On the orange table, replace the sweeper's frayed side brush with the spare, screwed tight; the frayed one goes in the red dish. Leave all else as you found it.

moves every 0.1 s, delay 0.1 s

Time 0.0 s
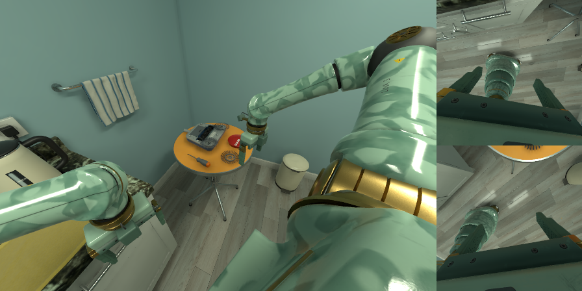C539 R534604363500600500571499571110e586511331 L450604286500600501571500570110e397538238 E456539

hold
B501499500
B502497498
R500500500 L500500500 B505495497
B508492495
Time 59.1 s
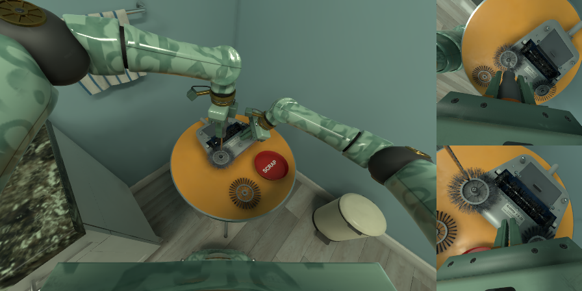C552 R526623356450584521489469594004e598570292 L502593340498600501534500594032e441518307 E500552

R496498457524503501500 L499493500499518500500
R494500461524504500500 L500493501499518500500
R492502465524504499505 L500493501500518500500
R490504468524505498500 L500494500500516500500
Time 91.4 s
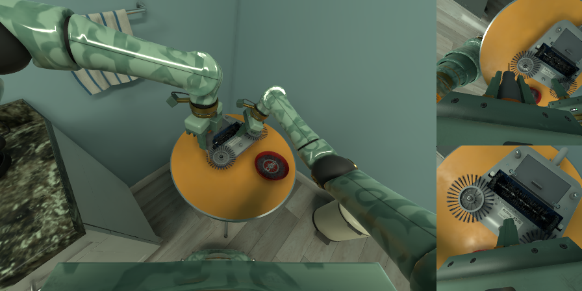C552 R523624364454589502491493599000e572583294 L492591326498600500548501588032e426513304 E500552

R504518506503496503500 L521510526501490500500
R501522501 L519511524501491500500
R500518499 L516510520501493500500
R500511499 L511510513501496499500
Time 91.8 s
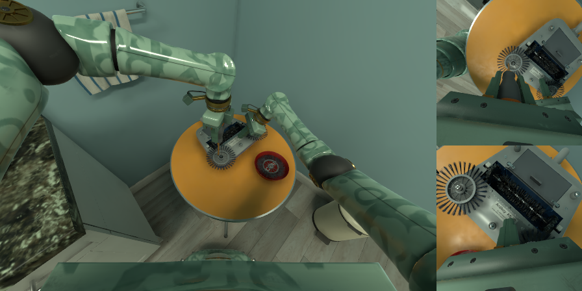C552 R525631366450586502486489598000e571583295 L500596337498600500536501593032e437518307 E500552

L505512506
L501510501
L500505499500500500500
hold
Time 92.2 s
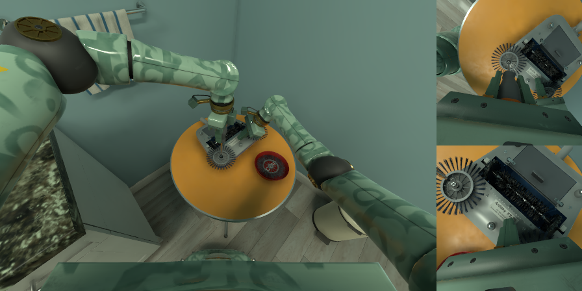C552 R525633366450587502486489598000e570583294 L502600339499600501534500594032e441522308 E500552

R500499499
hold
R500501499
R500504500
R500505500
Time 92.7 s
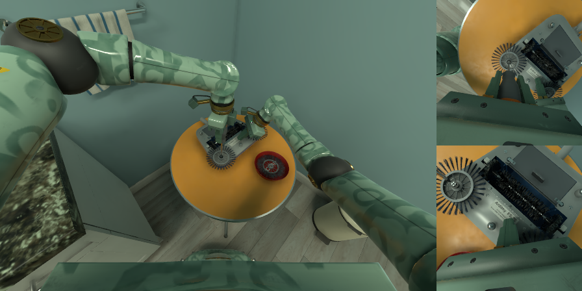C552 R525633366450586503486489598000e570583294 L502600339499600501534500594032e441522308 E500552

hold
hold
L500501502500513500500
R500506499 L500502502500526500500
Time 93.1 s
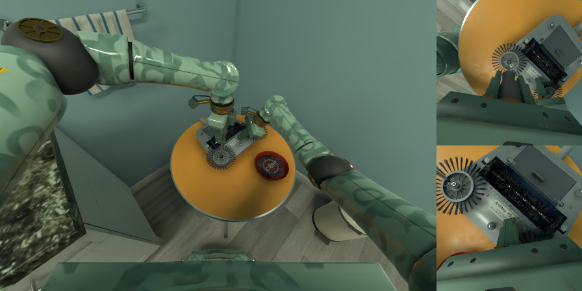C552 R525634366450586502486489598000e570583295 L502600340499600501535500594032e441523309 E500552

L500503502500529500500
L500504502500524500500
L500505501500514500500
L500506501500507500500
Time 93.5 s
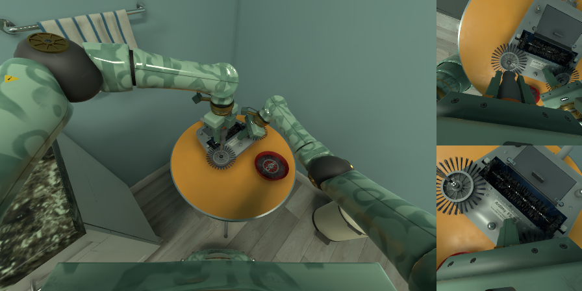C552 R525634366449586503486489598000e570583295 L502602340499600501567500574032e440527309 E500552

L501503501500515500500
L502503501500528500500
R500507500 L501503501500535500500
L501503501500534499500
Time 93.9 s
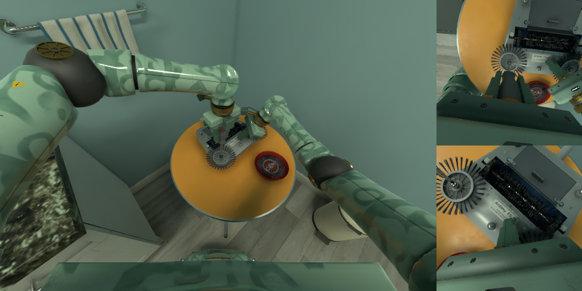C552 R525634367449586503486489598000e570583295 L502602341499600501581500558032e440529310 E500552

L501503501500522499500
hold
hold
L501503500500500500500
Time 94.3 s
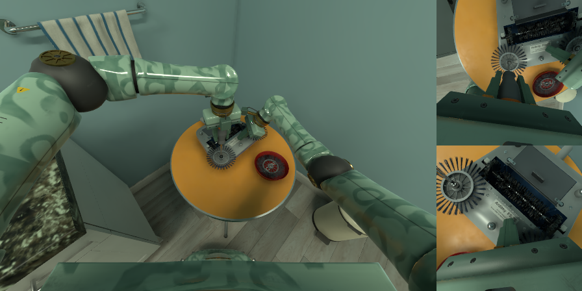C552 R525634367449586503486489598000e570583295 L503602341500600502596500529032e439532310 E500552

hold
L500501501
L500499501499497499500
L500498500500482500500
